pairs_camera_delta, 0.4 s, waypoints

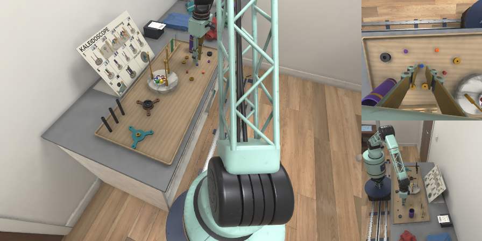R 101 -391 1076, -1 58 82, -54 69 -49, 29. Base. Camera 718, 0 -58 -82

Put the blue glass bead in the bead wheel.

position x=+0 y=+14 z=+21 rotation rx=+0.5 ry=+0.2 rz=-0.2 | base forward=+0 left=+0 turn_left=+0.0
